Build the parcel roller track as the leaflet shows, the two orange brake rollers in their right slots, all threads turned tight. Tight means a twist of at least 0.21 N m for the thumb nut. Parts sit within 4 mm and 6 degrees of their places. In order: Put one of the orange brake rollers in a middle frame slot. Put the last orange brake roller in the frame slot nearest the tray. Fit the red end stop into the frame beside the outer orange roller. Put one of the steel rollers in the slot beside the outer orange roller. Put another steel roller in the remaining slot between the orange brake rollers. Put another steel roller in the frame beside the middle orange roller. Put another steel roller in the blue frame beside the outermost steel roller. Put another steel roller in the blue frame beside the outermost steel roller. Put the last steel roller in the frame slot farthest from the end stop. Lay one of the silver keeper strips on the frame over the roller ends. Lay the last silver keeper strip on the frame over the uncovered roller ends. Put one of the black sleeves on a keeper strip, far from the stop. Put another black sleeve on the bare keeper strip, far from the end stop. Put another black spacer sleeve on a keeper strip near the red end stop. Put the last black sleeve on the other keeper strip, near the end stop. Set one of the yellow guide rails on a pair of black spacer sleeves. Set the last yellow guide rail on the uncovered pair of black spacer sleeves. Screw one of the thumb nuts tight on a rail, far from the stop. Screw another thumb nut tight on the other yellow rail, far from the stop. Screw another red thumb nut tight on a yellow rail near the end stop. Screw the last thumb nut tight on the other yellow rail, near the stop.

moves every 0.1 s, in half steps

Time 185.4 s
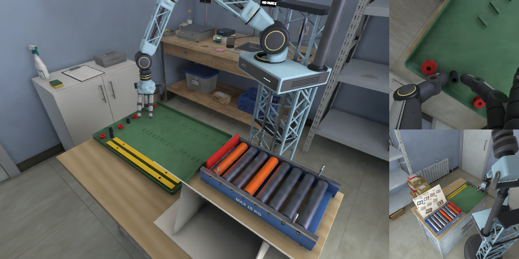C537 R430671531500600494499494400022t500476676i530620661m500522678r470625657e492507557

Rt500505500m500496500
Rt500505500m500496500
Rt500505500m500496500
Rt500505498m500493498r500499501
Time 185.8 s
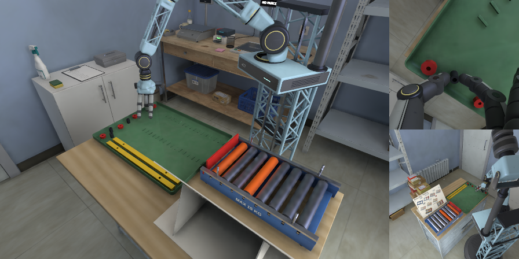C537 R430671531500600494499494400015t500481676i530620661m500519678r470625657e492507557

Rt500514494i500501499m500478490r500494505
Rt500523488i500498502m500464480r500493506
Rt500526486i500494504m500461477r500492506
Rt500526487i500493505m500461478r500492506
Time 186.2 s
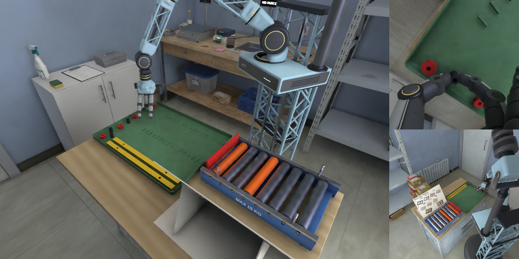C537 R430671531500600494499494400010t500483675i530616664m500517677r470618662e492507557

Ri500493505r500492506
Ri500492505r500492505
Ri500492505r500492505
R500496500i500493504r500492505
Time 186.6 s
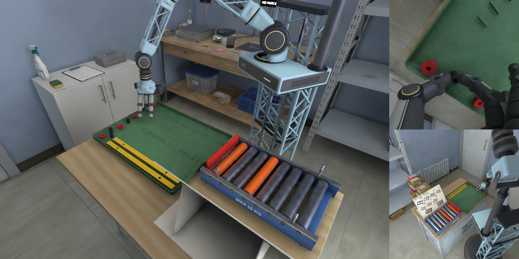C537 R430671531500600494499494400010t500484675i530607671m500517677r470608669e492507557

R500478500i500493504r500492505
R502454500r500492505
R502426500i500495502r500494503
R500406500
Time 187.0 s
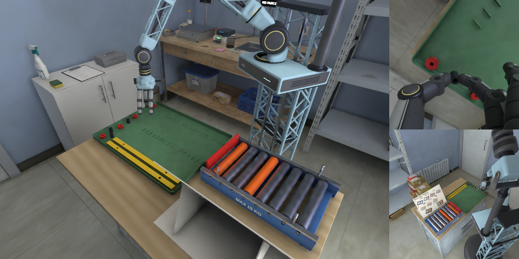C537 R430662531499600494499494400010t500484675i530600674m500517677r470599675e497500558

R503386495i500497501r500498501
R513378483i500496501r500497501
R536398454500498498500
R561430423500496498500
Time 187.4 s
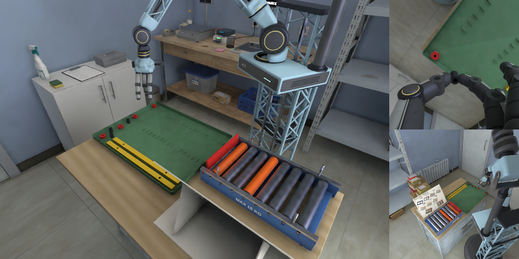C537 R434638526499600495499495400010t500484675i530594676m500517677r470595676e510485556

R575466399500496498500
R581490393500496498500
R583500393500496498500
R583500393500496498500
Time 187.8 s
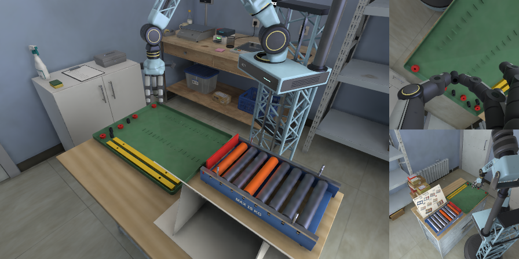C537 R451634504500600495502495400010t500484675i530594676m500517677r470595676e518477544

R583498391498496500500
R583500391498494500500
R583500393
R585500393500496498500
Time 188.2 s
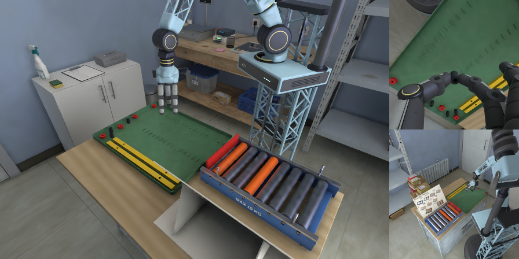C537 R469634480500600495505495400010t500484675i530594676m500517677r470595676e524473530

R583500391500494498500
R583500393
R583500393498496500500
R583500393498496500500
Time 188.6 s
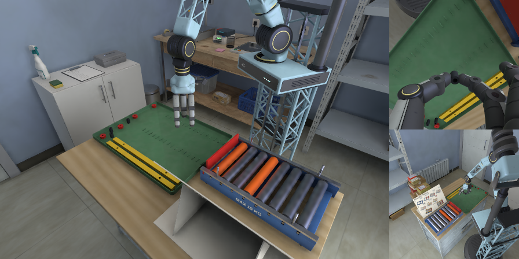C537 R487634457500600495509495400010t500484675i530594676m500517677r470595676e530472516

R583500393498494500500
R583500393
R583498393500496500500
R583498391500494500500
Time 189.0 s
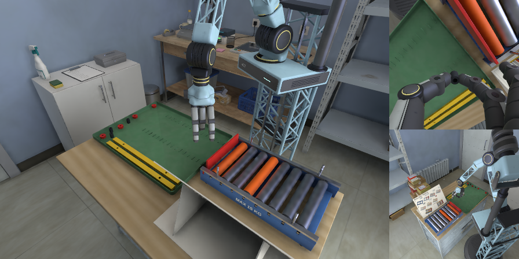C537 R506634433500600495512495401010t500484675i530594676m500517677r470595676e536473501

R583500391498494500500
R583500393498496500500
R585500393498496500500
R585500393498496500500
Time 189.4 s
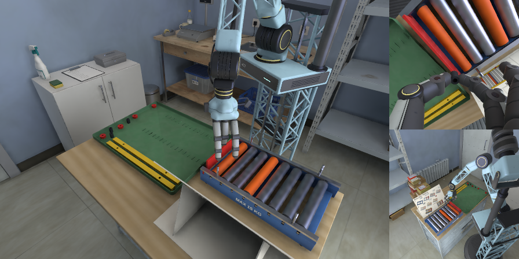C537 R524634410500600495515495401010t500484675i530594676m500517677r470595676e542476486

R583498393498494500500
R583500393
R583500393498496500500
R583500393500494500500
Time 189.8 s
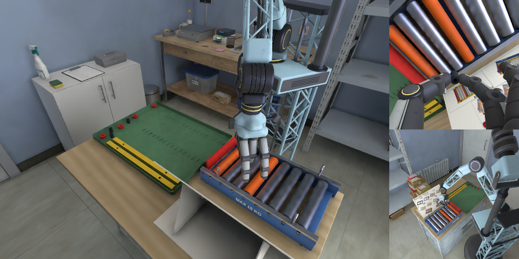C537 R542634386501600495518495402010t500484675i530594676m500517677r470595676e549482471

R583498393
R583500391498496500500
R583500393498496500500
R580500396498496500500
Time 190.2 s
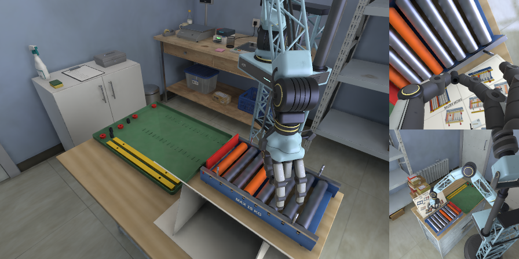C537 R560634363501600496522496402010t500484675i530594676m500517677r470595676e557492456

R571504408498496501500
R560512424498496501500
R540522448
R522528470498498500500
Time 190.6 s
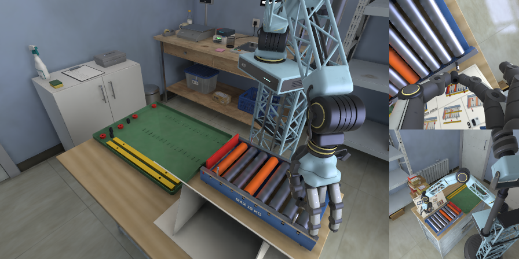C537 R573635347501600496524496403010t500484675i530594676m500517677r470595676e564502444

R507518489
R500506498
hold
R500498502498500500500
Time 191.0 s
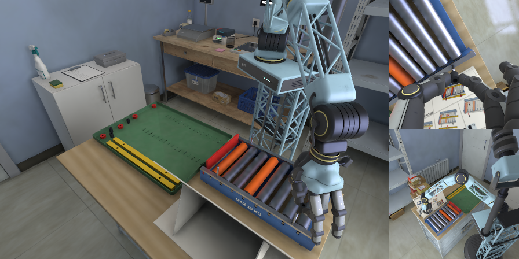C537 R575639345501600495525495403010t500484675i530594676m500517677r470595676e564504443

hold
R500500502
R497504503496500499500
R495508505494500499500
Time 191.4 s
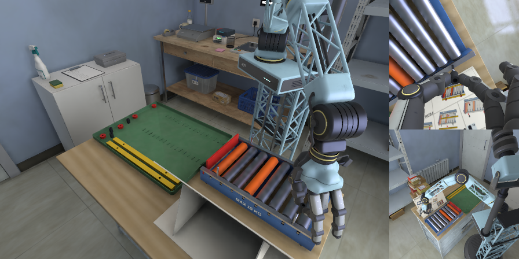C537 R575639345502600494525494403010t500484675i530594676m500517677r470595676e564503443

R493510502
R494512500
R493514496
R494510499
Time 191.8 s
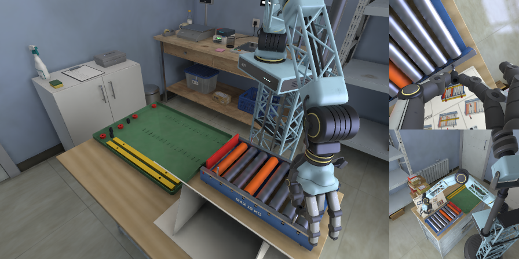C537 R573642344502600492525492403010t500484675i530594676m500517677r470595676e562504443

R498508500
R502506500
hold
R500500502
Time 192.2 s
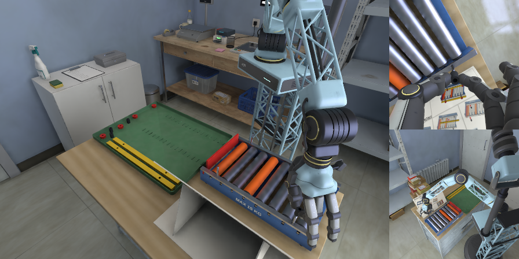C537 R573643344502600492525492403010t500484675i530594676m500517677r470595676e562505442

hold
hold
R500510500
R500520500
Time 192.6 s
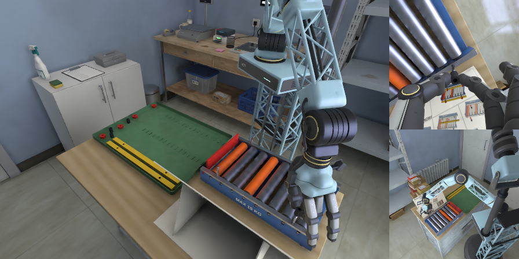C537 R573644344502600492525492403010t500484675i530594676m500517677r470595676e562505442

R500524500
R500520502
R501512502
hold
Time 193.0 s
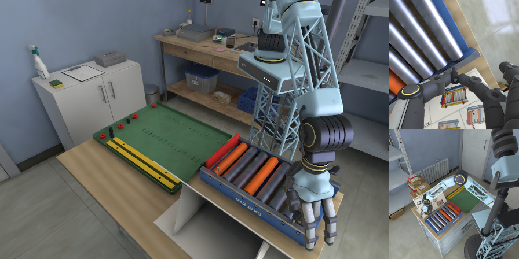C537 R573648345502600492525492403010t500484675i530594676m500517677r470595676e562508441

hold
Rt500524488m500460477
R500500500
R500512500
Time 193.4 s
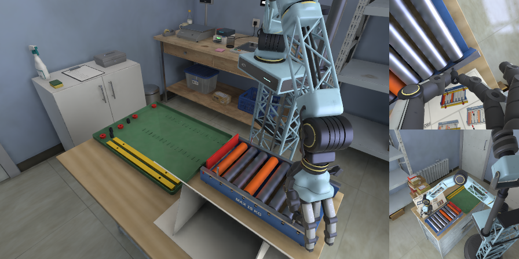C537 R573649344502600492525492403010t500484675i530594676m500517677r470595676e562508440

R500526500
R500534500
R500530502
R500516502
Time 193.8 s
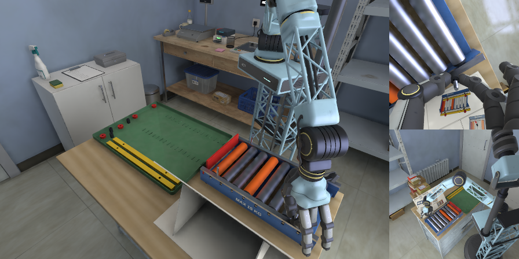C537 R573655344502600492525492403010t500484675i530594676m500517677r470595676e562511438

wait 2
R500500500t500519492m500469485
Rt500506498m500489496
Rt500499500m500499500
Rm500501500
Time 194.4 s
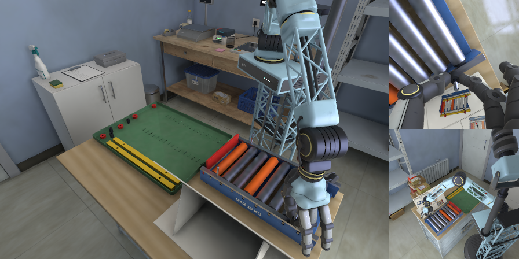C537 R573655344502600492525492403012t500482675i530594676m500518677r470595676e562512438

hold
Rt500500499m500500499
Rt500497500i500504498m500502500r500504498
Rt500496500m500502500
Rm500501500
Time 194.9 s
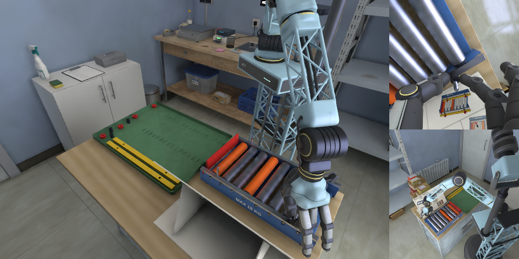C537 R573655344502600492525492403017t500480675i530596675m500520677r470596675e562512438

R500496502t500495500i500510495m500503500r500510495
R500490502i500517491r500516491
R500474502i500516491r500516490
R499456504t500498501i500516489m500502501r500516489e491478518
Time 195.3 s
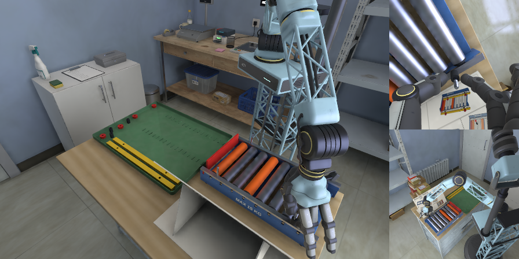C537 R573653345502600492525492403025t500475675i530612667m500523677r470611667e562510439

R499436506i500512491r500512491e492468525
R494426509r500508493e495460530
R473426524500504498500t500499500i500504496e488452540
R445438546502506499500r500502498e475448551
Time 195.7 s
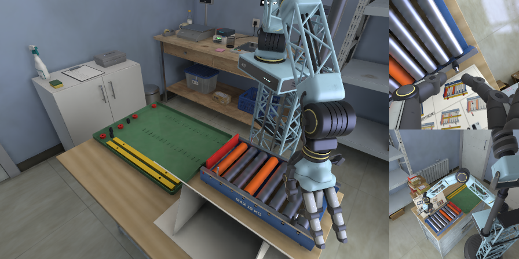C537 R571638347502600492524492403027t500474676i530623658m500524678r470621660e560501446

R415464567502508500500i500501499r500503497
R400486578502510500500r500503497
R395500583502512499500r500505496
R394500585500512498500
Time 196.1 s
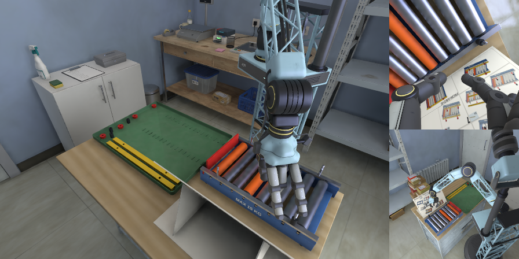C537 R551634363501600492517492402028t500473676i530625657m500525678r470620661e552492458

R394500587500512500500r500505496
R396498585502512500500r500504496
R396498583502512500500r500502498
R395500583502512500500
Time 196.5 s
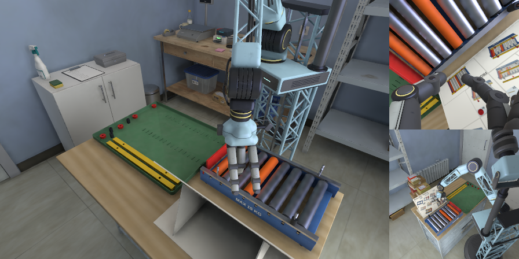C537 R528634381501600492508492401028t500473676i530624657m500525678r470624657e542486471

R394500585502512500500
R394500585502512500500
R395500583502510500500
R395500581502510500500
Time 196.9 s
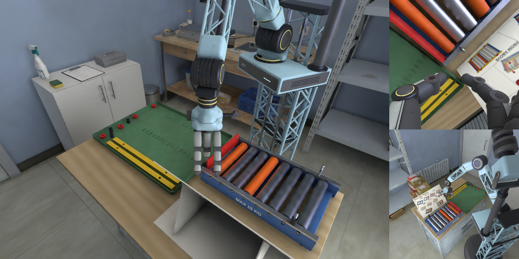C537 R507634397500600493500493400028t500473676i530624657m500525678r470625657e533484482

R393500580502512500500
R391500580500512500500
R390500577500512500500
R388500575502512500500
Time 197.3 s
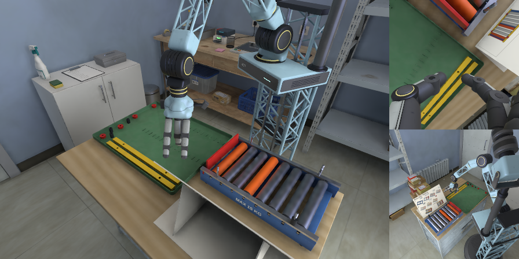C537 R484634415500600493492493401028t500473676i530624657m500524678r470625657e524484493

R387500572502512500500
R387500571502512500500
R385500570500512500500
R385500570500510500500
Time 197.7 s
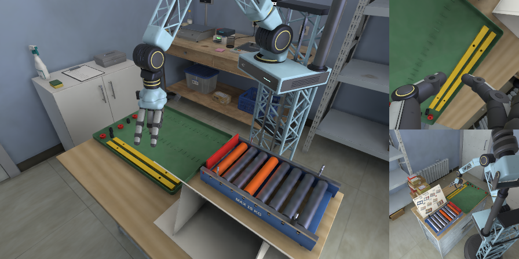C537 R456634432499600494482494402028t500473676i530624657m500525678r470625657e514488502

R385500570502510500500
R386500568501512502500
R386500568500512502500
R385500570500512500500
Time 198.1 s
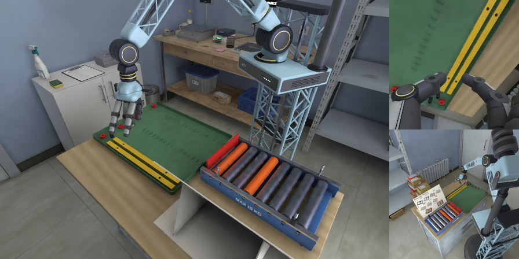C537 R431634447499600494474494404028t500473676i530624657m500525678r470625657e504496509

R385500572500512500500
R386502568501512502500
R386502566501512502500
R391510565500510502500
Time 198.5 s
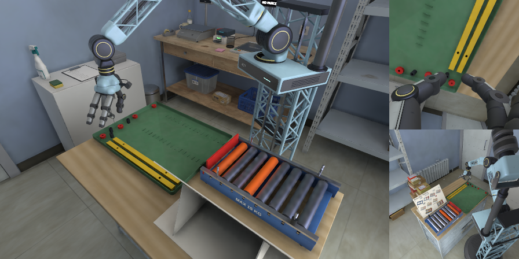C537 R409634460499600495466495406028t500473676i530624657m500525678r470625657e494507515

R412538554500508502500
R438568540501506502500
R469582517501504502500
R491584504
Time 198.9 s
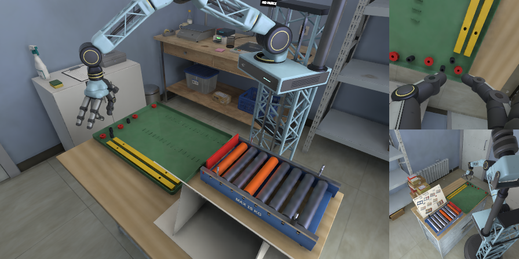C537 R391646471499600495461495408028t500473676i530624657m500525678r470625657e485522517

R500570500
R502552499
R500526498
hold
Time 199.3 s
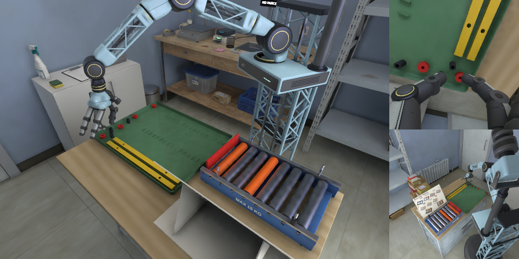C537 R391658471498600495460495408028t500473676i530624657m500525678r470625657e482528516

hold
hold
R502514499
R504530499
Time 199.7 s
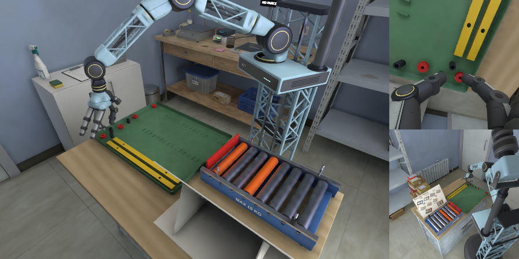C537 R391658471498600495460495408028t500473676i530624657m500525678r470625657e482528516

R504538499
R504538499
R504534499
R502530499
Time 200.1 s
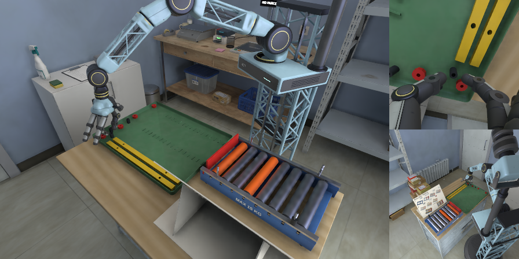C537 R392667471498600495460495408028t500473676i530624657m500525678r470625657e480533515

R500524500
R500522500
R500514500
hold
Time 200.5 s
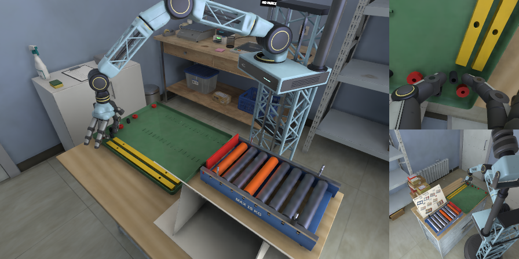C537 R392671471498600495460495408028t500473676i530624657m500525678r470625657e479536515

hold
Rt500502500m500498500
Rt500505500m500494500
hold
Rt500505500m500494500
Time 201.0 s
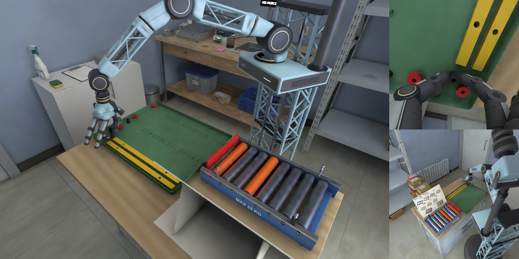C537 R392671471498600495460495408019t500477676i530624657m500520678r470625657e479536515

Rt500505500m500494500
Rt500505500m500494500
Rt500502500m500498500
Rt500509496i500497502m500484493r500497503
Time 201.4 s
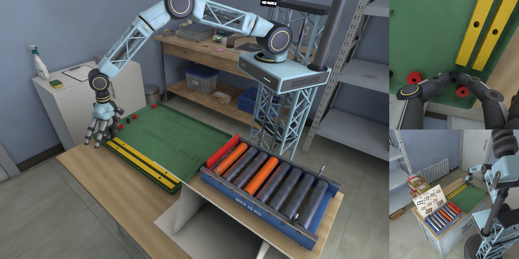C537 R392671471498600495460495408013t500480676i530624657m500517679r470625657e480536515

Rt500519491i500493506m500469484r500493506
Rt500527486i500492506m500459475r500493506
Ri500492506r500492506
Ri500492506r500492506
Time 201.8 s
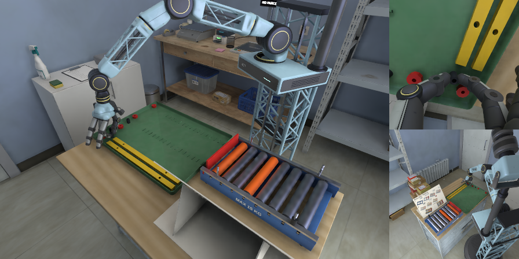C537 R392671471498600495460495408009t500482675i530615664m500515678r470616664e480536515

Ri500492505m500459476r500492506
Rt500525488i500492505r500492505
Ri500492505r500492505
R500496500i500492505r500492505
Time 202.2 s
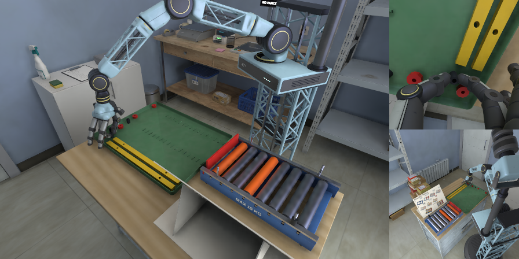C537 R392671471498600495460495408009t500482675i530606670m500515678r470606670e480536515

R500478500i500492504r500492505
R500454500i500491504r500493504
R502424500e515454516
R502404500e520444518
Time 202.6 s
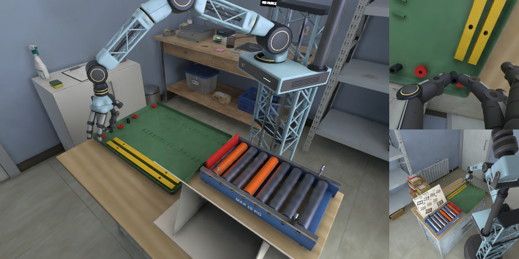C537 R392659471497600495461495408009t500482675i530596675m500515678r470599675e481530516

R506384500
R520378493
R557398479
R595432468
